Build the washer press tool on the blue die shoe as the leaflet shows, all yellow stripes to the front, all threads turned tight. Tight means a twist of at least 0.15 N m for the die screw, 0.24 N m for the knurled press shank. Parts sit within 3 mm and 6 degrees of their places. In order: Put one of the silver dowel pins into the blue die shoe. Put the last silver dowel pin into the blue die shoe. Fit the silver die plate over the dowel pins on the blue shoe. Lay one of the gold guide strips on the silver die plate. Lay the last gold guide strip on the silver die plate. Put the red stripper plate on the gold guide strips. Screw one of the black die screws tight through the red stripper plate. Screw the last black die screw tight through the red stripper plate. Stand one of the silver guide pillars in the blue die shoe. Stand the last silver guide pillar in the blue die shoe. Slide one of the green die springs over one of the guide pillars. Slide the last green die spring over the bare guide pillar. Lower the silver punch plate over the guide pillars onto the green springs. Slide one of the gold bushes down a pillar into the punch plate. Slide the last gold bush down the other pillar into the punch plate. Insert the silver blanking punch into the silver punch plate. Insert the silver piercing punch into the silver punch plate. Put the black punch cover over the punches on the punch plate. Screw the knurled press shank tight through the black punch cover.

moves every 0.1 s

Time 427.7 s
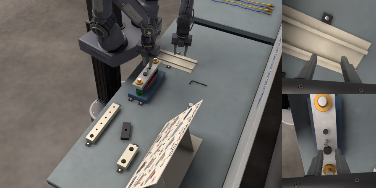C547 R506756530500600500588500453024e458636529 L555782583499600500598501482048e563651613

R482503452500493500500
R482504452499493500500
R482505452499493500500
R482510454499493500500
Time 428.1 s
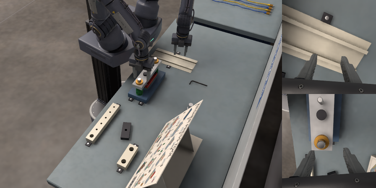C547 R497759506500600500593500464058e452638524 L555782583499600500598501482048e563651613

R483517456499493500500
R484521457500493500500
R484523457500493500500e503519472
R484524457499493500500e501521471
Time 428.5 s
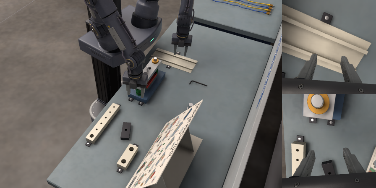C547 R490769487500600501597500474058e454644514 L555782583499600500598501482048e563651613

R484523458499494500500
R484523458499494500500
R484523458499494500500
R485522460500494500500
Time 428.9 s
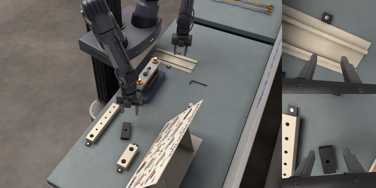C547 R483779468500600500599500483058e453654502 L555782583499600500598501482048e563651613

R486521463500494500500
R489516471499495500500
R493510481499497500500
R497504491
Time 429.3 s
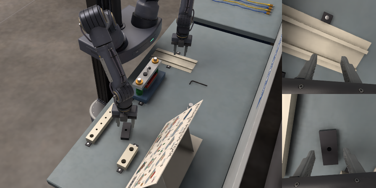C547 R479786456500600501599500489058e451663494 L555782583499600500598501482048e563651613

hold
hold
R500499501
hold
R500504501
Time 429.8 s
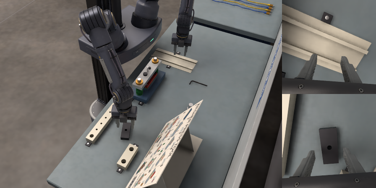C547 R479786456500600500599500489058e451664494 L555782583499600500598501482048e563651613

R501513501
R501518501
R500516501
R499511500
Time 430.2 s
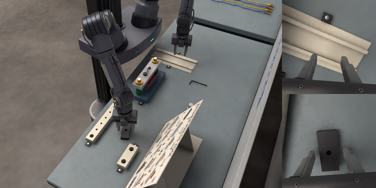C547 R479793456500600500599500489058e453669491 L555782583499600500598501482048e563651613

R499508501
R500505501500500500460
R500502501500500500460
R500500501500500500460
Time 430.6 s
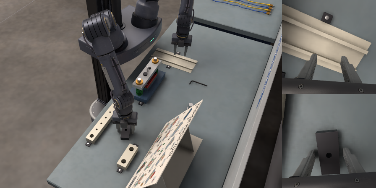C547 R479795455500600500599500489058e454671489 L555782583499600500598501482048e563651613

hold
hold
hold
hold
R500499501499500500460
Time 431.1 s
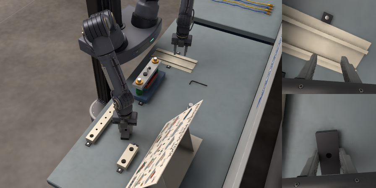C547 R479796455500600500599500489040e454671489 L555782583499600500598501482048e563651613

R500499501499500500490
R500499501500500500490
R500499501500500500490
hold
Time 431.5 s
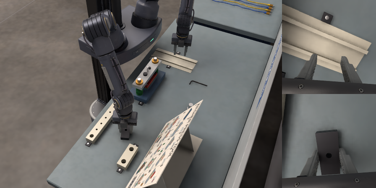C547 R479796456500600500599500489040e454671489 L555782583499600500598501482048e563651613

hold
hold
R500499502
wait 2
R501491503
R503482505
R512477513500502500500
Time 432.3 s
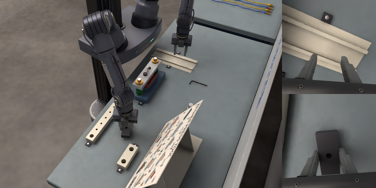C547 R480791457500600500599500489040e454668491 L555782583499600501598501482048e563651613

R521475524500504500500e507480514
R527475532500505500500
R529476535500506500500
R529478537500507500500
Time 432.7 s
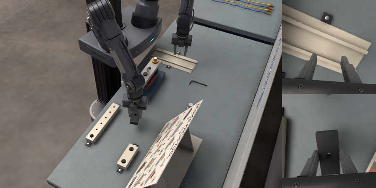C547 R492782470500600500598500480040e459659498 L555782583499600501598501482048e563651613

R529478539500507500500
R527477541500506500500
R524476542500506500500
R521477542500506500500
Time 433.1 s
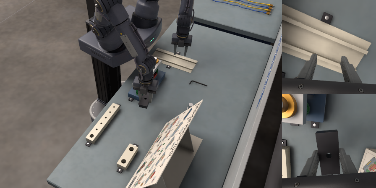C547 R503773486500600500596500472040e465650509 L555782583499600501598501482048e563651613

R519478543500507500500
R518478545500507499500
R515477546500506499500
R512478545501506500500e497487520
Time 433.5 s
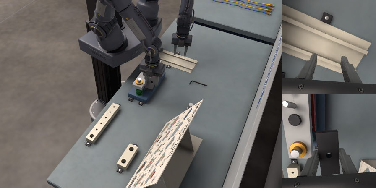C547 R511763507500600500592500461040e467642520 L555782583499600500598501482048e563651613

R511478546501506500500e496489518
R509480543500506500500e496490518
R507482539500505500500
R505487527500504500500
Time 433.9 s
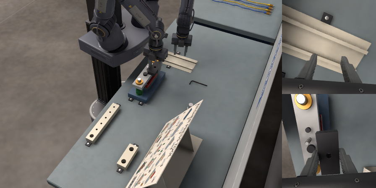C547 R515755525500600500589500454040e465637528 L555782583499600500598501482048e563651613

R503492516
R501496507
hold
R499498501
hold
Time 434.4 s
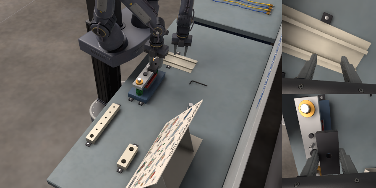C547 R516754528500600500588500453040e465636530 L555782583499600500598501482048e563651613

R498498502
R490500506
R481502510
R477506512
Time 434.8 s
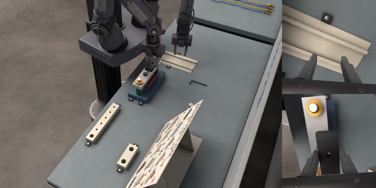C547 R511755531500600500588500453040e462636531 L555782583499600500598501482048e563651613

R478509512500501500500
R487508507
R495506503
R499504501
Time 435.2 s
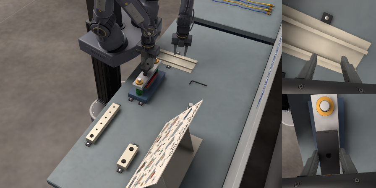C547 R506759533500600500588500452040e463635531 L555782583499600500598501482048e563651613

R499506501
R499512501
R499517501
R500515501
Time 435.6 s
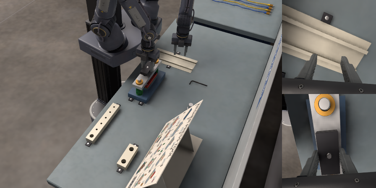C547 R506766533500600500588500452040e469637530 L555782583499600500598501482048e563651613

R500510501
R499505501
hold
hold
R499500501500500500510
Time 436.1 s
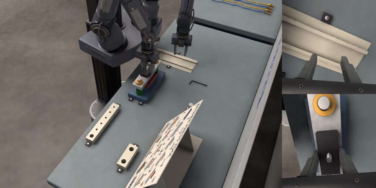C547 R506768533500600500588500452040e473638530 L555782583499600500598501482048e563651613

hold
hold
hold
R500492500
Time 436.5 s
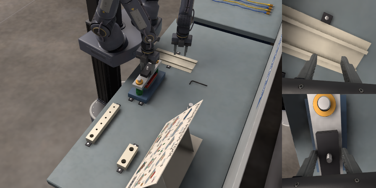C547 R506768533500600500588500452050e473639530 L555782583499600500598501482048e563651613

R500479500
R502472498500496499500
R507474495500488500500
R516482488500476500497
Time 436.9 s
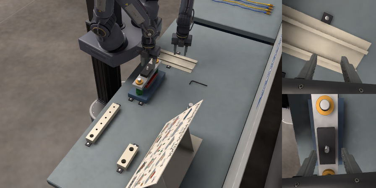C547 R508758532500600500592500460050e462636531 L555782583499600500598501482048e563651613

R526494480500463500500
R531504475500455500500
R532511474500453500500
R532515473500451500500
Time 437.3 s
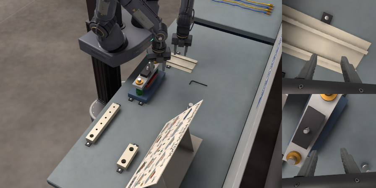C547 R521759521500600501597500522047e469641522 L555782583499600500598501482048e563651613

R532515474500451500500e522526470
R533515474499451499500e519529470
R532515474499452499500
R532515474500452499500
